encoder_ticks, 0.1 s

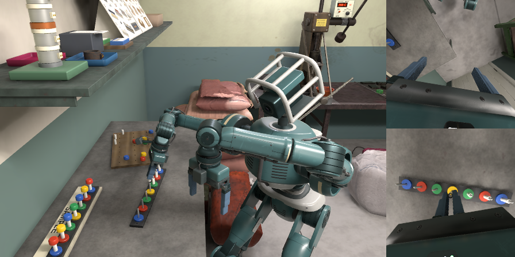R joints 98 76 -83 124 -100 98 76, 409 -357 97, 29 -19 -94, -52 -86 1, 11. L joints 124 12 -102 67 -58 99 -126, 492 43 232, 0 0 -100, 0 100 0, 110. Torso joints 239. Base. Camera 1004 509 752, -64 -66 -40, -72 70 0
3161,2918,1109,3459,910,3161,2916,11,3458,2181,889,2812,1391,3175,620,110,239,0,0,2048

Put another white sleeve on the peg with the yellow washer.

3150,2921,1102,3467,894,3149,2922,8,3458,2181,888,2812,1391,3175,620,110,239,0,0,2048
